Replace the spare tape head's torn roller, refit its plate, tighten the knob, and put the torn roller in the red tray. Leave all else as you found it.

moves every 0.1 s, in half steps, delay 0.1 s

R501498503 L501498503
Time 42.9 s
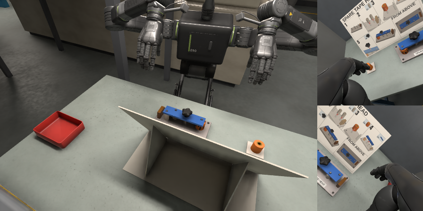C543 R498584404500600500474500403096t515488623i521606624m504606625r487607622l472604602e449568475 L591592396500600500526500597096t515512623i521394624m504394625r487393622l472396602e670575428

B504503495
B514511484
B527520469
R504502491 B538527457
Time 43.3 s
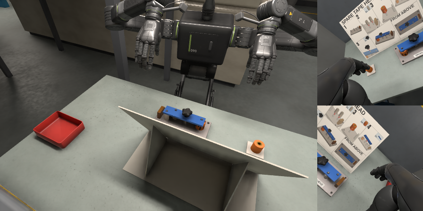C543 R496584404500600499471499404096t515488623i521606624m504606625r487607622l472604602e449568475 L589591393500600499529501596096t515512623i521394624m504394625r487393622l472396602e669575424

B544531451
B543531452
B536526460
B523517474
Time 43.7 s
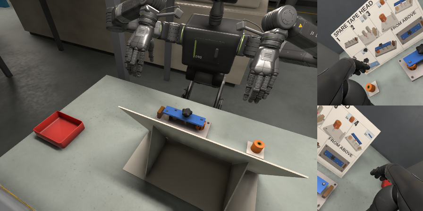C543 R489585392500600501459501409096t515488623i521606624m504606625r487607622l472604602e451568472 L579593369500600501541499591096t515512623i521394624m504394625r487393622l472396602e663575392

B510507488
hold
hold
hold
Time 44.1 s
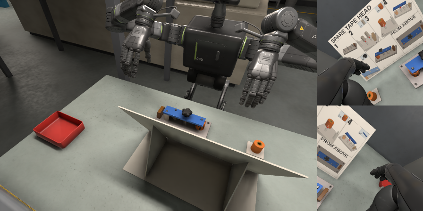C543 R486584393500600500456500410096t515488623i521606624m504606625r487607622l472604602e451568471 L576591366500600500544500590096t515512623i521394624m504394625r487393622l472396602e659575381

L501504491
hold
hold
hold
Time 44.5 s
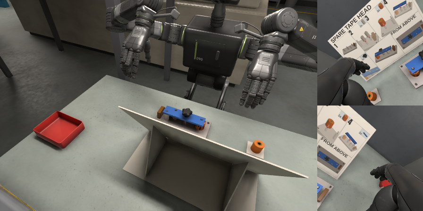C543 R486584391500600500456500410096t515488623i521606624m504606625r487607622l472604602e452568470 L576592365500600500544500590096t515512623i521394624m504394625r487393622l472396602e659575381

hold
hold
hold
hold
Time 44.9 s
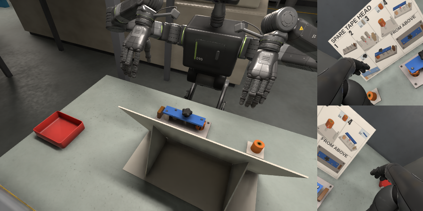C543 R486584392500600500456500410096t515488623i521606624m504606625r487607622l472604602e452568471 L576592365500600500544500590096t515512623i521394624m504394625r487393622l472396602e659575381

Ri501500500r500489501l500498501
Ri502500500m501500500r500458494l502476507
Ri502500500m502500500r502437467l506446496
Rm502500500r503451448l507440468
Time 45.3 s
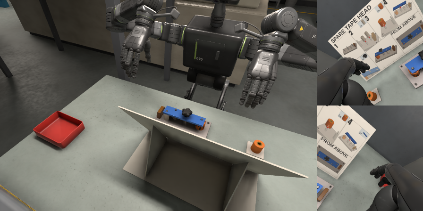C543 R486584392500600500456500410096t515488623i523605624m505606625r487575619l473588608e452568471 L576592365500600500544500590096t515512623i521394624m504394625r487393622l472396602e659575381

Rl505463455
Rl501490466
Rl500500486
Rr500500498l500502495
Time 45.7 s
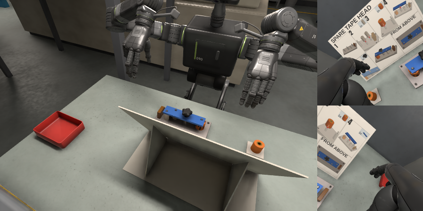C543 R486584392500600500456500410096t515488623i523606624m506606625r490540570l478538563e452568471 L576592365500600500544500590096t515512623i521394624m504394625r487393622l472396602e659575381

Rr500501496l500501497
Li501500500r500511501l500502501
Rr500500498 Li502500500m501500500r500542494l502524507
Rr500500499 Li502500500m502500500r502563467l506554496
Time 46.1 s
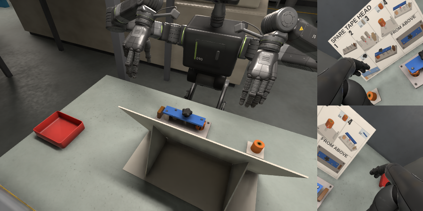C543 R486584392500600500456500410096t515488623i523606624m506606625r490540567l478539560e452568471 L576592365500600500544500590096t515512623i522395624m504394625r487411622l472403606e659575381

Lr503549448l507560468
Ll505537455
Lr501503481l501510466
Ll500500486
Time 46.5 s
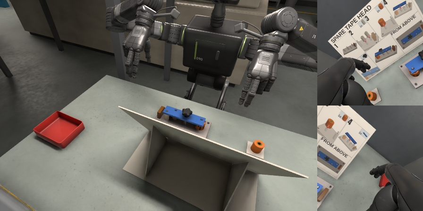C543 R486584392500600500456500410096t515488623i523606624m506606625r490540566l478539560e452568471 L576592365500600500544500590096t515512623i523394624m506394625r490460571l479462566e659575381

Ri500498501 Li501502501r500500495l500499494
R493504507t500506501i500491501m500494500 L495500504500506500500t500494501i500509501m500506500
R480516513t500511501i500486501m500488500 L485504505500518500500t500489501i500514501m500512500
R458534521t500512501i501488500m500488500 L475508505500530500500t500488501i500512500m500512500
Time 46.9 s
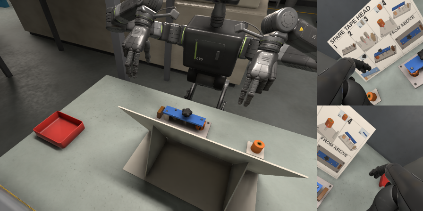C543 R485585392500600500456500410094t515492624i523598626m506603625r490540566l478539560e451568471 L575592365500600500547500588094t515508624i523402626m506398625r490460567l479461560e659575381

R436552530t500513500i501490500m500488500 L470512507500536500500t500487500i500510500m500512500
R422562536t500505500i500496500m500490500 L467512507500538500500t500488500i500510500m500512500
R419566541t500506500i500496500m500495500 L466512509500540500500t500494500i500504500m500511500
R425562540t500503500i499500500m501500500 L466512509499540502500t500495500i500504500m500505500
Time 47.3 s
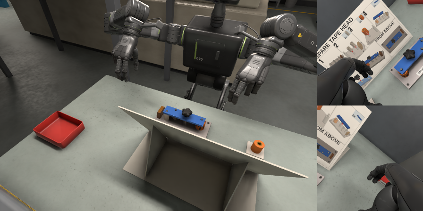C543 R472596398500600500456500410068t515504624i524587626m506587625r490540566l478539560e445576481 L569595366500600500568499574063t515493624i523416626m506414625r490460566l479461560e658578380

R430558536t500510500i500496500m500498500r500500498l501500498 L467512507499540502500t500496500
R447544528500498500500t500502500i500499500m500498500r499500500l501500500 L468512506500540500500t501485499i500508499m500505499r500499498l500499498
R465530518t500506500i500497500m500495500r500500499l500500499 L468512506500540500500t500499500i501500500m500501500r500499500l501500500
R482514510t500497500i500501500m500499500r500500501l500500501 L468514506501540503500t500491499i500504499m500506499r500500499l500500499e484508492
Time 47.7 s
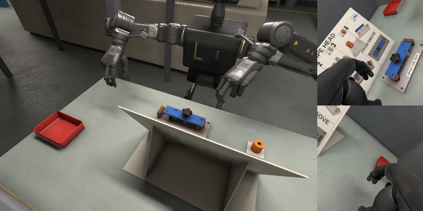C543 R459607405500600500457500410059t515511624i524585626m506586625r490540566l479539559e442585495 L561598368501600500586499551047t516483624i523421625m506420625r490460565l478461559e655581378

L470514507501540503500t499505500i500497500m500499500r500500501l500500501e482512491
L470512507500540500500i500498500
Rm500501500 L470512507500540500500
L468512506500540500500
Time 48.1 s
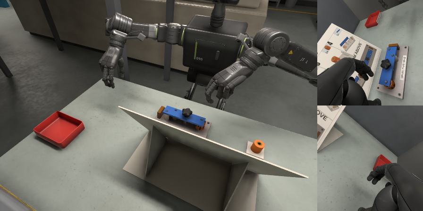C543 R457609405500600500457500410062t515508624i524585626m506585625r490540566l479539560e441586498 L554601369501600500598499521053t515487624i524419625m506419625r490460566l479461560e649584375

L470512507499540502500
L467514507499540502500
L469514508500540500500
L470512507500540500500
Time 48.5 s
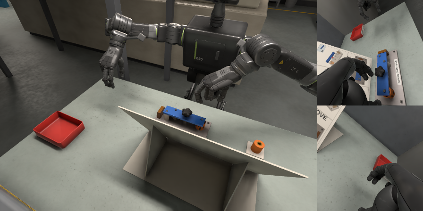C543 R457609405500600500457500410062t515508624i524585626m506585625r490540566l479539560e441586498 L548604370500600500600500496053t515487624i524419625m506419625r490460566l479461560e643587373

L470512507500540500500
L468512506500540500500
L467512507500540500500e452506493
L468512506500538500500
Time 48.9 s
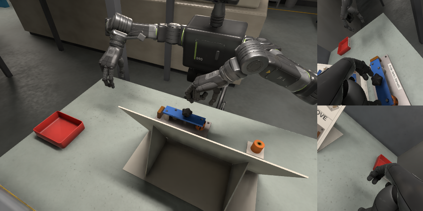C543 R457609405500600500457500410062t515508624i524585626m506585625r490540566l479539560e441586498 L540607371501600500593500464053t515487624i524419625m506419625r490460566l479461560e631590371

L470512507500538500500
L469518508502540501500
L470520507499540502500
L475522505499534502500
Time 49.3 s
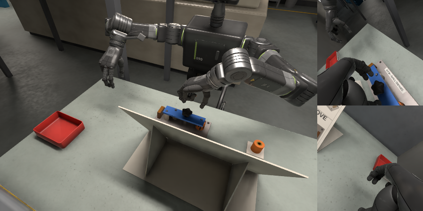C543 R457609405500600500457500410062t515508624i524585626m506585625r490540566l479539560e441586498 L534610372500600500582500443053t515487624i524419625m506419625r490460566l479461560e623592370

L483520504500522500500
L493514503500512500500
L499506502
hold
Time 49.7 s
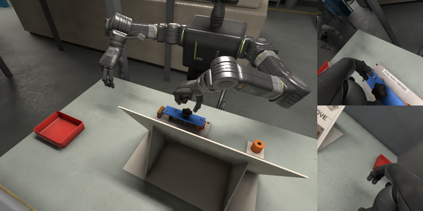C543 R457609405500600500457500410062t515508624i524585626m506585625r490540566l479539560e441586498 L530614373500600500572500431053t515487624i524419625m506419625r490460566l479461560e615594370

hold
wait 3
R504496500 L506496502
hold
hold
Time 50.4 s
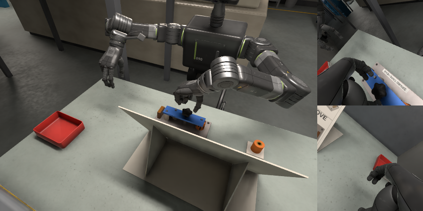C543 R457609405500600500456500410062t515508624i524585626m506585625r490540566l479539560e441586498 L531614373500600500572500431053t515487624i524419625m506419625r490460566l479461560e615594370

R503496502
hold
L502500501t500499500
L502508501t501494500i500502500m500502500r500500499l500500499
L503518499t500499500m500501500r499500500l501500500
L504530498t500496500i500503500m500502500
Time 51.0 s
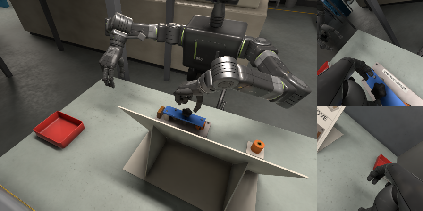C543 R457608406500600500457500410062t515508624i524585626m506585625r490540566l479539560e441586498 L530616373500600500572500431049t515484624i524420625m506420625r490460566l478461559e615595370

L503534499i500503500m500503500
L502528501t500492500i500508500m500508500
L502516501t500489500i500512500m500511500r501500500
Lt500490500i500512500m500511500
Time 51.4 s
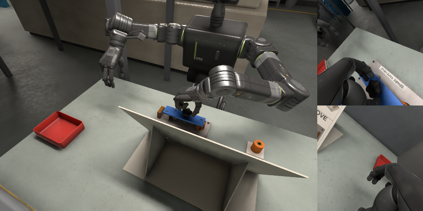C543 R457608405500600500457500410062t515508624i524585626m506585625r490540566l479539560e441586498 L530622372500600500573500431038t515479624i524426625m506426625r490460566l479461560e616599370

Lt500497500i500501500m500501500
L504500500t502481495i498507498m500507497r500500498l500500498
L504502500t504466487i498515495m500514494r500500497
L502500501500490500500t505462484i498519494m500517493l500500497e510494499
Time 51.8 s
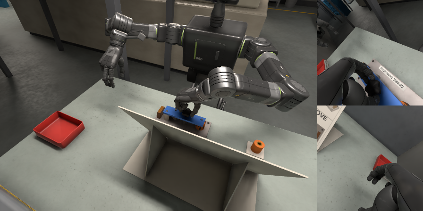C543 R457608406500600500457500410062t515508624i524585626m506585625r490540566l479539560e441586498 L530622372500600500573500431031t515476624i524430626m506430625r490460566l479461559e616599370

L502500501500452500500t505461483i497521493m500520492r500500497e539492499
L502500501500414500500i497522493r500500497l501499498
L503500502500398500500l501499498
L502500501500398500500t504464485i497520494m499519493r499500497l500499498
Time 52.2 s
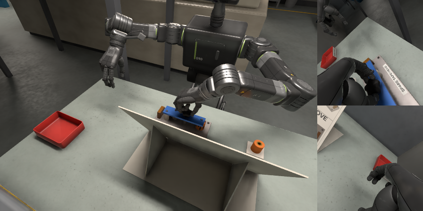C543 R458608405500600500457500410062t515508624i524585626m506585625r490540566l479539560e441586498 L531622372501600500590499457028t515474624i525431625m506430625r491460562l479460556e624597370

L502500501499398502500t505467487i496518495m499518494l500500498
L502500501499398502500t505470489i496516496m499516495r500499497l500500498
L502500501500396500500t505472490i496515496m499515495l500499498
L502500501500392500500t504474491i497514496m499514495r500499498l500499498
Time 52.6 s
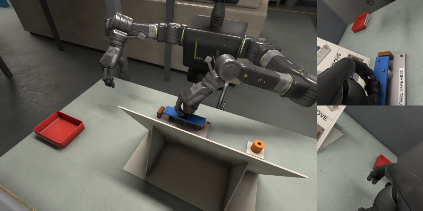C543 R458608406500600500457500410062t515508624i524585626m506585625r490540566l479539560e441586498 L531622373500600500594500535028t514474624i525431626m506430625r490459558l479459553e629590370

L502500501500388500500t504475492m500513496
L503500499498388499500r499499499
L503500499498388499500e404466510
L502500501498388499500t503474491r500499499e406434521
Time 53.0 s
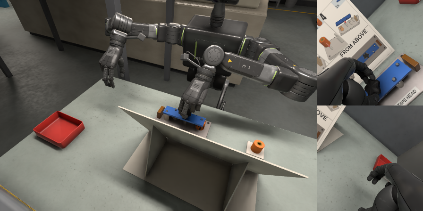C543 R457608406500600500457500410062t515508624i524585626m506585625r490540566l479539560e441586497 L530622373500600501543500590029t515475624i525431625m506431625r490458557l478459551e614584371

L502500501498386499500t503472490m500513495r500499499e406408535
L503500499499386497500t504470489i497515496m500514495e407396549
Re499502497 L504500500499386497500t504468488i497516495m499515494e410406559
L504500500500388500500t505468488e417432559
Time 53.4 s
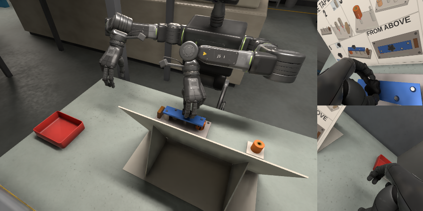C543 R457608406500600500457500410062t515508624i524585626m506585625r490540566l479539560e441586497 L530622373500600500475500597029t515475624i525431625m506431625r490457556l478459551e601570377

L506498499500386500500
L506498499500390500500t504471490i497515496m500513496e431508530
L504500500501418498500t501486496i499507498m500506498e450510523
Re500498504 Lt499500500i501500500m500499500
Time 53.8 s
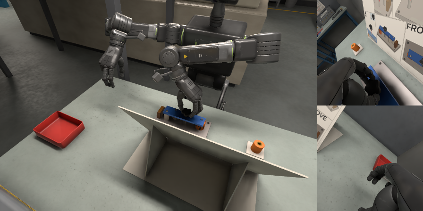C543 R457608406500600500456500410062t515508624i524585626m506585625r490540566l479539560e441586497 L530622373499600500414499551029t516475624i524431625m505432625r490457556l478459551e586563386

L504498500500522500500t500501500i501499500m500499500e502474511
L504498500500576500500t500501500i500498500m500498500e531454508
L503498502500608500500t500501500i500497500m500498500
L503500502500618500500t499502500i500496500m500496500
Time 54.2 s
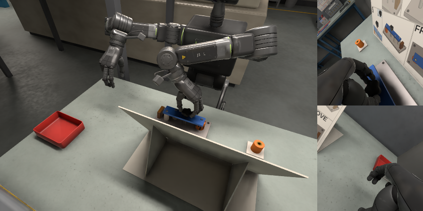C543 R458608405500600500457500410062t515508624i524585626m506585625r490540566l479539560e441585498 L530622372500600500417500556033t516478625i525430625m505430625r490457556l478459551e586558389

L503496499499620502500t499505499i499495500m501494500r500500503l500501502
L504496500499620502500t500504500m501496500r500501504l500502505
L503496502500618500500t500502500r500502507l500501504
L501496503500618500500r500501504e605522470
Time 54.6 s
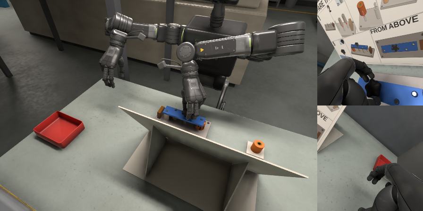C543 R458608405500600500457500410062t515508624i524585626m506585625r490540566l479539560e441585497 L531622372500600500486500599043t515483624i524425625m506424625r490458559l478460554e603555383

L501498503502616501500r500499503l501500502
L502498501501614503500r500500502e598542477
L503498499501608503500r500500502l500500502
L503498499501596503500l500500502
